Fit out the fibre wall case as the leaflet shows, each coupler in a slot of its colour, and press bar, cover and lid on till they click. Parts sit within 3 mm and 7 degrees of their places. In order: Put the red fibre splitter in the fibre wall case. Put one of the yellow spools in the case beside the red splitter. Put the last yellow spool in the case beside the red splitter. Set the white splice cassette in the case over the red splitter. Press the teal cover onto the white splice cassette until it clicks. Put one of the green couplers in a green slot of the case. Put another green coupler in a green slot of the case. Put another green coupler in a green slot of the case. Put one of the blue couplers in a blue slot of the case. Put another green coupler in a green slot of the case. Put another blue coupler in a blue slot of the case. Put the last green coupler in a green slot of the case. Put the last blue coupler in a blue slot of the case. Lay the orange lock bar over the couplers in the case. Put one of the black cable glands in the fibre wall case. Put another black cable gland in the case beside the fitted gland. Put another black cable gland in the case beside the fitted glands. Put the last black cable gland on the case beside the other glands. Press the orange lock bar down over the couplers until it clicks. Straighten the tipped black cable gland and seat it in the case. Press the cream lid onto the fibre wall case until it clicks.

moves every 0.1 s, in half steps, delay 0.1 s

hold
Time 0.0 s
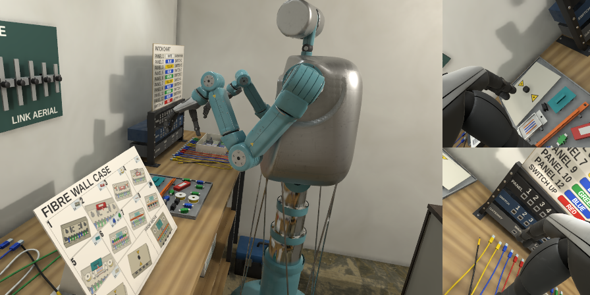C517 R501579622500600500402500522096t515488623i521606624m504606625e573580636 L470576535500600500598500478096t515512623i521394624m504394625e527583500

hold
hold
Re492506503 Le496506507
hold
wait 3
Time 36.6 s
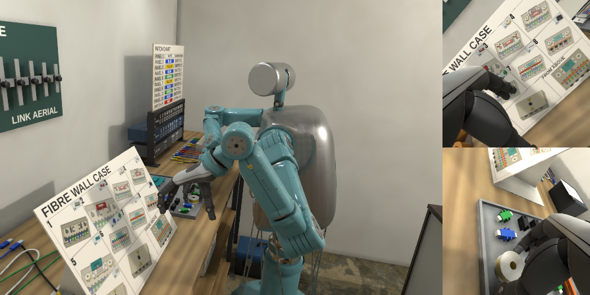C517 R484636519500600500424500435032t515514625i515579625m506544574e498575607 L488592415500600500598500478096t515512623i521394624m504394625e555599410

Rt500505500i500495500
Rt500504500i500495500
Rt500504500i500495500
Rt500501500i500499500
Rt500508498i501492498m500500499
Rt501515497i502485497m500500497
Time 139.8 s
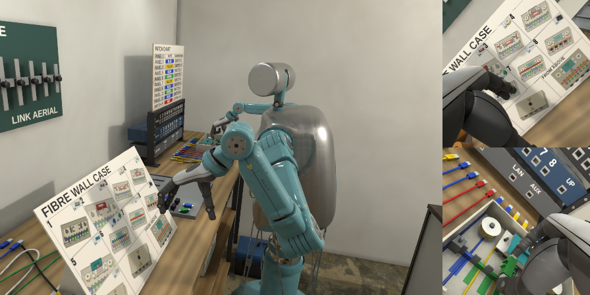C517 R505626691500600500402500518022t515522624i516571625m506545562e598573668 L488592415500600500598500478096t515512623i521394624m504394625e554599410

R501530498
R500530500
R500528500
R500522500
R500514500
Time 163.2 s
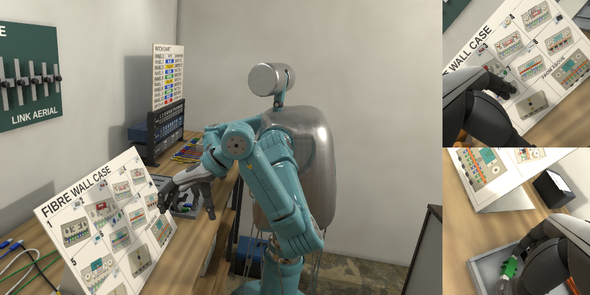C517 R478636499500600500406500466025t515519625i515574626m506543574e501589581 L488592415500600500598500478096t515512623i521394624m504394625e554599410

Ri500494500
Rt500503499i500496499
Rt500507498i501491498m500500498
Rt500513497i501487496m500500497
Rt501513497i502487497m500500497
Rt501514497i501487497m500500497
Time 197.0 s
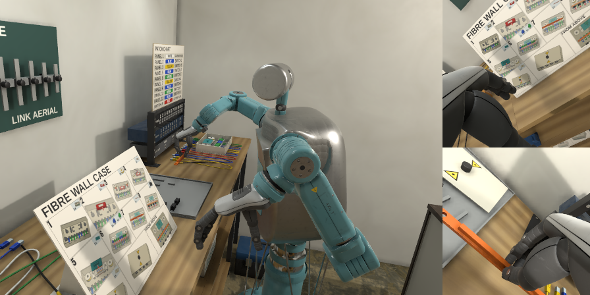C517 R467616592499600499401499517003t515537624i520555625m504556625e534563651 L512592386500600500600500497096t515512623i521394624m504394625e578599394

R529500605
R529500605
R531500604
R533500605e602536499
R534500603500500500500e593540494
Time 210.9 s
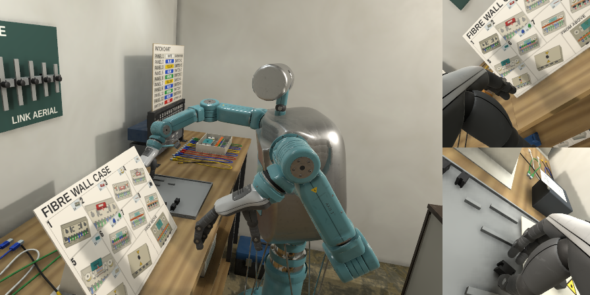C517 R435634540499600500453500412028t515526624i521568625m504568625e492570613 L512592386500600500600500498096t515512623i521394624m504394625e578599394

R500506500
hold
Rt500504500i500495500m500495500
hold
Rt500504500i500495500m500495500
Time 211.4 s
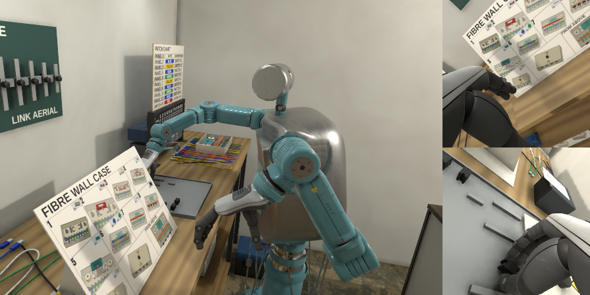C517 R435635540499600500453500412021t515528624i521565625m504564625e492571613 L512592386500600500600500498096t515512623i521394624m504394625e578599394

Rt500503500i500495500m500495500
Rt500503500i500495500m500495500
Rt500503500i500495500m500495500
Rt499504500i500494500m500495500
Rt499499500i500498500m500495500
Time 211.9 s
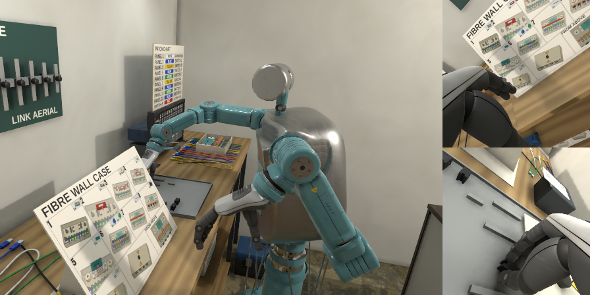C517 R435635540499600500453500412012t516531624i521559626m504558625e492571613 L512592386500600500600500498096t515512623i521394624m504394625e578599394

Rt500504499i500497499m500499499
Rt501511497i499495497m500499498
Rt502517495i499491497m501497498
Ri499491497m501496498
Rt501515495i500489496m500494498
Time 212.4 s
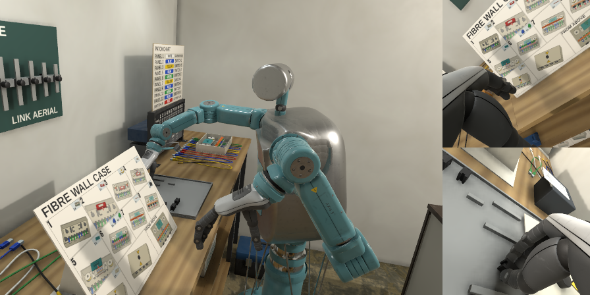C517 R435635540499600500453500412009t516533624i521557626m504558625e492571613 L512592386500600500600500498096t515512623i521394624m504394625e578599394

hold
hold
R500474500
R502448501500502500500e503466506
R505424507500508500500e509448514
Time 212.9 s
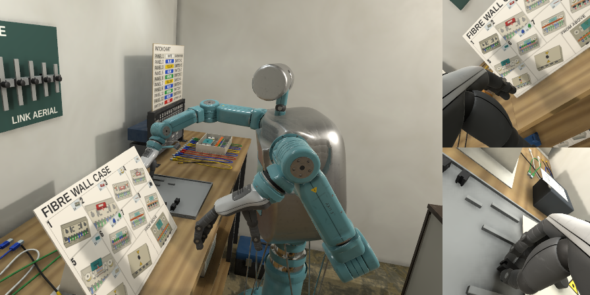C517 R435632540499600500453500412009t515533624i522557625m503557625e492570613 L512592386500600500600500498096t515512623i521394624m504394625e578599394

R511418522500514500500e518444525
R526432550500518500500
R541458578500520500500
R548482595500520500500
R550494598498518499500
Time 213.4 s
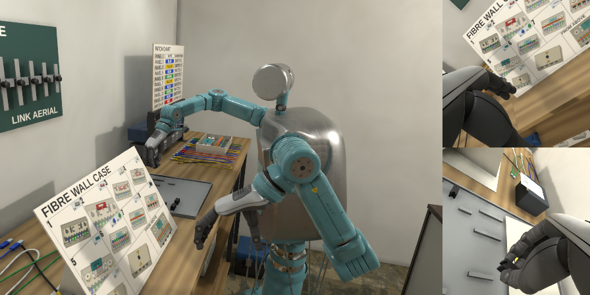C517 R441616552498600500441499419009t515533624i522557625m503557625e499558624 L512592386500600500600500497096t515512623i521394624m504394625e578599394

R552500599499518497500e577500577
R550500598501518498500e581504569
R550500598500518500500e585512562
R550502598500518500500e593518560
R550500598501518498500e597520553
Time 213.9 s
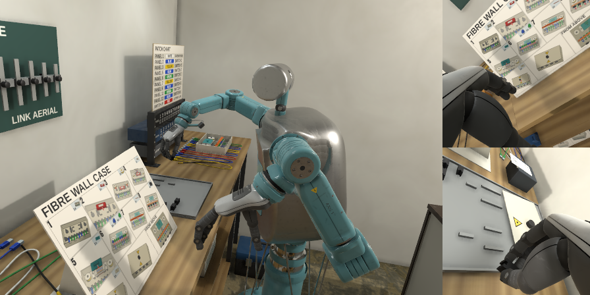C517 R454616578498600499428498430009t515533624i522557625m503557625e520559644 L512592386500600500600500497096t515512623i521394624m504394625e578599394

R550500598501520498500e596528541
R550500598501520498500e600532537
R551502601503518499500e601532528
R550502598501518498500
R550500598500518500500
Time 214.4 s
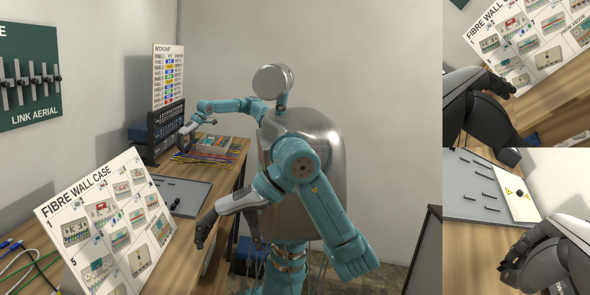C517 R468616604498600500418499444009t515533624i522557625m503557625e547567655 L512592386500600500600500497096t515512623i521394624m504394625e578599394

R550500598500518500500
R550500598500520500500e587542493
R549500600501520498500
R550500598501518498500t502515495
R552500599503518499500
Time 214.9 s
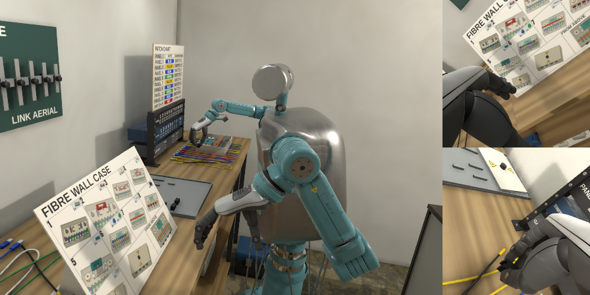C517 R482616633498600500408498460009t515533624i522557625m503557625e574578655 L512592386500600500600500498096t515512623i521394624m504394625e578599394

R552500599502520501500
R550500598500520500500e548526482
R550502598501518498500
R547500599501518498500
R549500600502520501500
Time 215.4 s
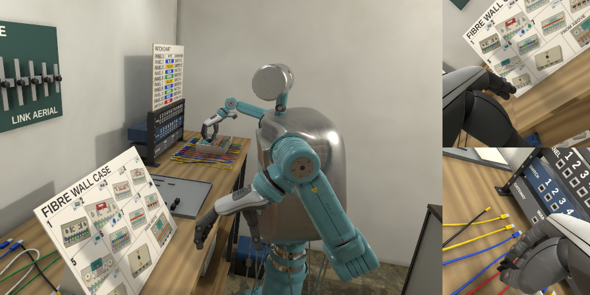C517 R495616659498600500403498476009t516533624i522557625m504557625e587584650 L512592386500600500600500498096t515512623i521394624m504394625e578600394

R550500598502520501500e519512490
R552500599501518498500e514512491
R550500598501518498500
R550500598502520501500
R550500598502520501500
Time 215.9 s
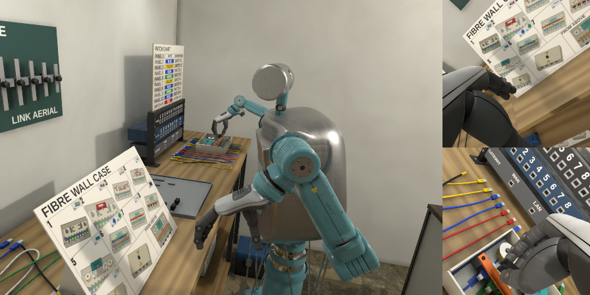C517 R507616682498600501400498491009t516533624i522557625m504557625e590585649 L512592386500600500600500497096t515512623i521394624m504394625e578599394

R550500598501520498500
R547500599501518498500e477492510
R545502596503518499500
R541510585502518501500
R534520569503514499500
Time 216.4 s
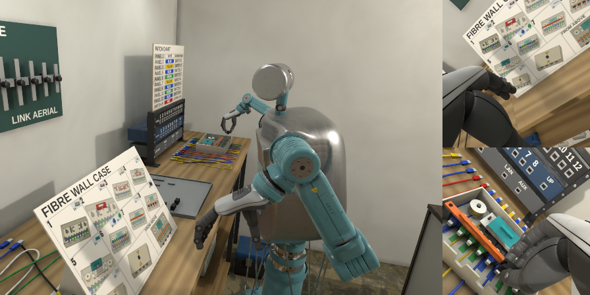C517 R520616708497600501400497508009t516533624i522557625m504557625e586583651 L512592386500600500600500497096t515512623i521394624m504394625e578599394

R522532545503510499500
R509536523503508499500
R503524508
hold
R500502500
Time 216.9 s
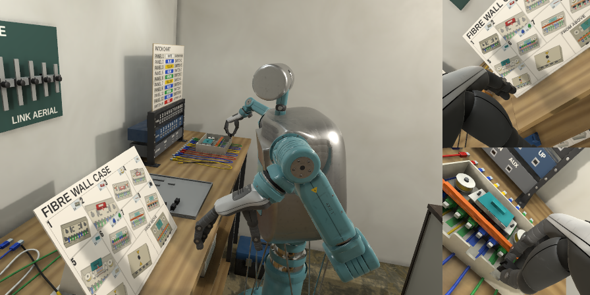C517 R524623716498600502401497516009t516533624i522557625m504557625e582582652 L512592386500600500600500498096t515512623i521394624m504394625e578599394

hold
hold
R500510500
R498520499
R500524500500502500500
R500524500
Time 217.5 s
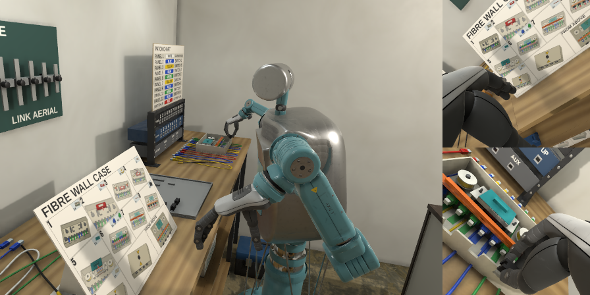C517 R524626716498600502401498516009t516533624i522557625m504557625e583583652 L512592386500600500600500498096t515512623i521394624m504394625e578599394

R500522500
R498518499
R500510500
hold
hold
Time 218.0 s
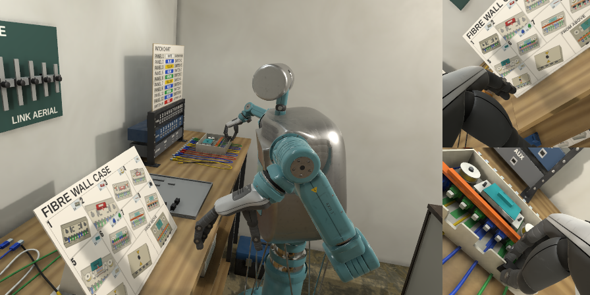C517 R524630716498600502401497517009t516533624i522557625m504557625e583585651 L512592386500600500600500498096t515512623i521394624m504394625e578599394

hold
Rt501508498i499495498m501497499
Rt499500500i500499500m500499500
Rt500499500i500501500m500501500
Rt500499500i500502500m500502500
Rt500499500i500502500m500503500
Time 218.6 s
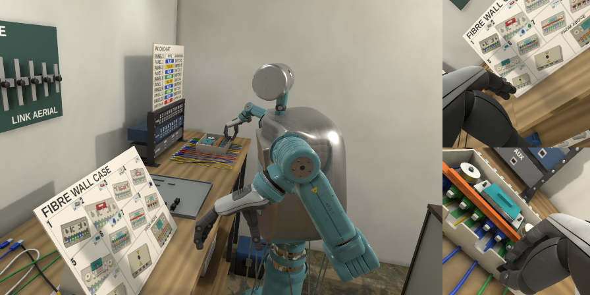C517 R524630716498600502401497517012t515531624i522558626m504558626e583585651 L512592386500600500600500498096t515512623i521394624m504394625e578599394

Rt500498500i500503500m500503500
Rt500495500i500506500m500506500
Rt500497500
Rt500499500
Rt500501500
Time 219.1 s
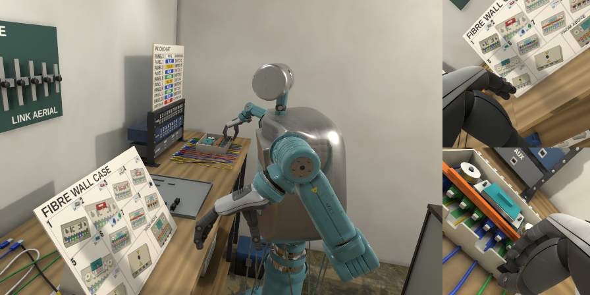C517 R524630716498600502401497516023t515527624i522565626m504565626e583585651 L512592386500600500600500498096t515512623i521394624m504394625e578599394

R499488497t500499500i500503500m500503500
R497464496t500498500
R488450480
R471448451
R459460427e534506486
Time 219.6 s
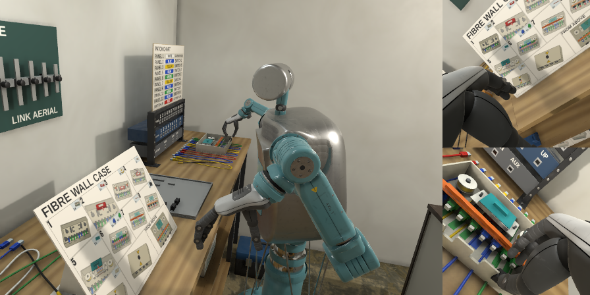C517 R522623713498600503401497517027t515526624i522568626m504568626e584583651 L512592386500600500600500498096t515512623i521394624m504394625e578599394

R451472413e530512486
R447484407498500499500e524508488
R444492403e518502491
R445496402e512498495
R444498403e505496498
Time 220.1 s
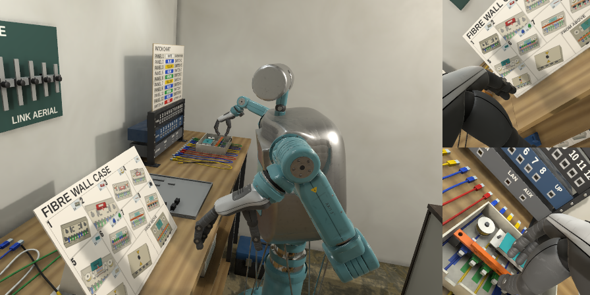C517 R509617689499600503401498517027t515526624i522568626m504568626e592584648 L512592386500600500600500498096t515512623i521394624m504394625e578599394

R444500403e494496503
R443500402e487494507
R444498403e484492510
R444500403e470490514
R444500403e464486517
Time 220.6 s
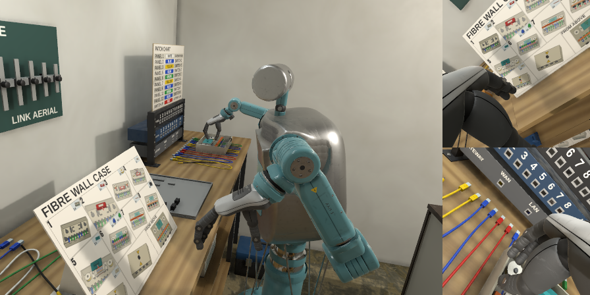C517 R495617664499600503401498517027t515526624i522568626m504568626e590583649 L512592386500600500600500498096t515512623i521394624m504394625e578600394

R447500402e454480519
R450500402498500499500e447480520
R451500400e440478520
R453500399e430476518
R459500397
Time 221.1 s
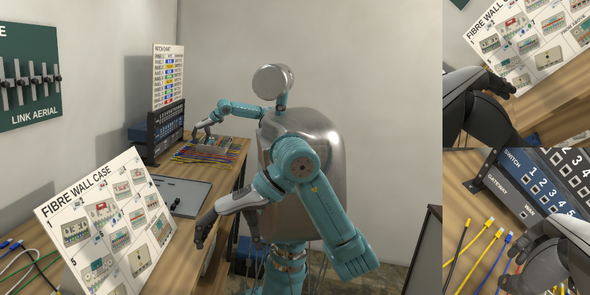C517 R481617638499600502401499517027t515526624i522568626m504568626e577578654 L512592386500600500600500498096t515512623i521394624m504394625e578599394

R462498395
R468500393
R472500393
R478500391497500501500
R480500391
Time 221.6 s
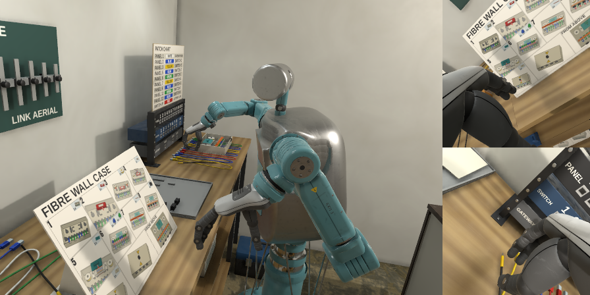C517 R473617610499600502401499517027t515526624i522568626m504568626e554569656 L512592386500600500600500498096t515512623i521394624m504394625e578599394

R486500389e384462467
R490500389e384460455
R495498389e386464445
R497500390498500499500e388472430
R497500388e391474418
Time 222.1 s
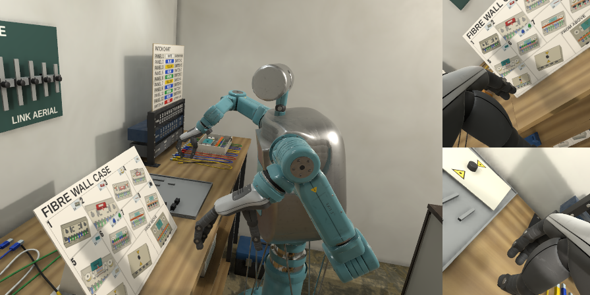C517 R470617581499600501401499517027t515526624i522568626m504568626e524560647 L512592386500600500600500498096t515512623i521394624m504394625e578599394

R497500388e399478409
R499500389e409486403
R499502389e419488392
R497500388e430490391
R499500389e442496391
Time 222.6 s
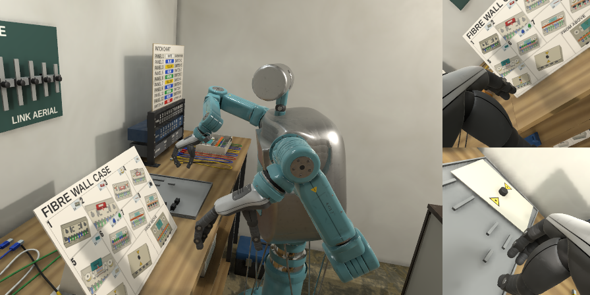C517 R470617549499600501401499517027t515526624i522568626m504568626e495554616 L512592386500600500600500498096t515512623i521394624m504394625e578599394

R499504389498500499500e453502387
R499508389e462508388
R498512391e472512390
R500520401e481514402
R500528414e489520413
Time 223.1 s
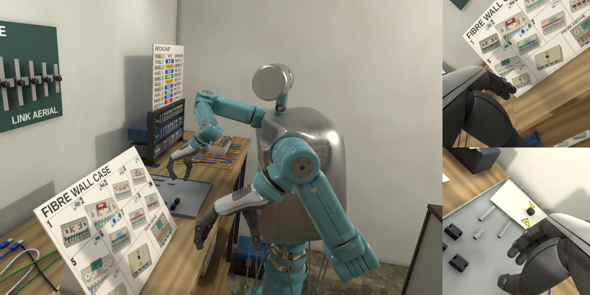C517 R470619523500600501401500517027t515526624i522568626m504568626e487556592 L512592386500600500600500498096t515512623i521394624m504394625e578599394

R498536438e494524438
R500540466
R500532487
R500516496
hold
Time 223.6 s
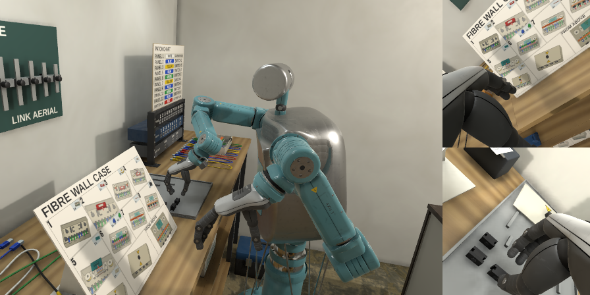C517 R470627511500600501401500517027t515526624i522568626m504568626e485561577 L512592386500600500600500497096t515512623i521394624m504394625e578599394

hold
hold
R499518502
R500536500
R500538500
R500530500
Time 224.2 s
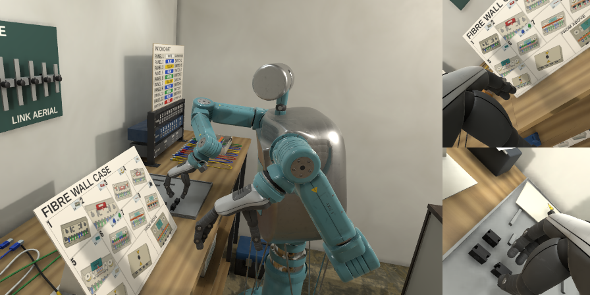C517 R469631511500600500401500517027t515526624i522568626m504568626e485564577 L512592386500600500600500498096t515512623i521394624m504394625e578599394

R500516500
R500506500
hold
Rt500504500i499496500m500496500
R500500500t500506500i499494500m500494500
